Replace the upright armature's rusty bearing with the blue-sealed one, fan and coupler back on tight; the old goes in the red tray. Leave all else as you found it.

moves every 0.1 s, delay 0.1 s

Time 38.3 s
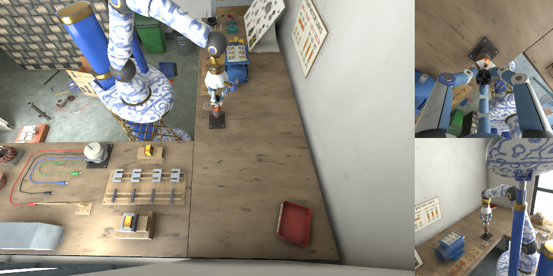C559 R501661396500600500404500473026t500479648i518511648m481510648e430571424

R500500500500456500500t500513494i486491492m516492491
R500499500500446500500t500518492i482488489m521489488
R500499500501443500500
R500499500501443500500t500516492
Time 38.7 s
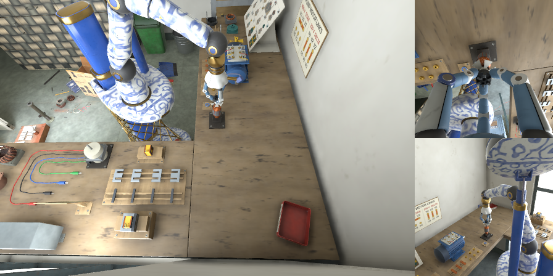C559 R501661396500600500444500417023t500480647i516511646m483509646e429571422

R500499500500443500500
R500499500500443500500
R500499500501442500500
R500499500501443500500e496500490
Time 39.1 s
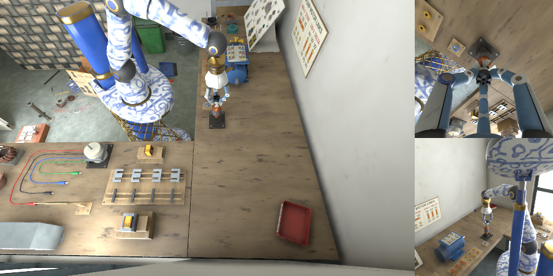C559 R501661397500600500528500404023t500480647i516511646m483509646e428571419

R500499500500443500500
R500499499500444500500i483486489m520490489
R500499500501443500500
R500499500501442500500
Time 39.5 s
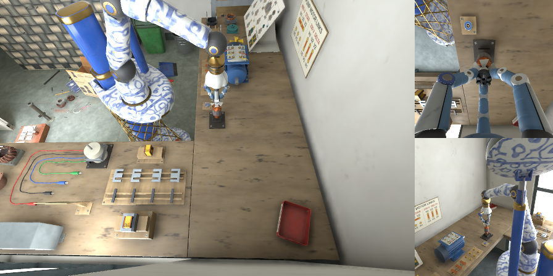C559 R501661396500600500591500459023t500480647i516511646m483509646e427571416

R500499500500443500500
R500498500500443500500
R499498500500443500500
R499499500500443500500
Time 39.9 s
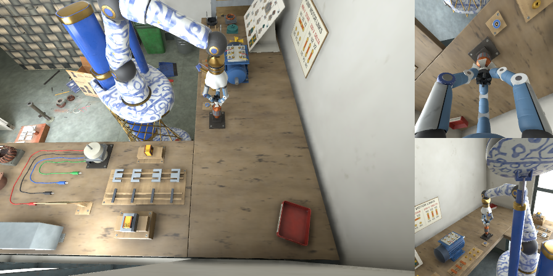C559 R501661396500600500590500544023t500480647i517510646m483509646e426572413

R500499500500442501500
R500498500501443501500
R499498500501444500500
R499499500500444500500
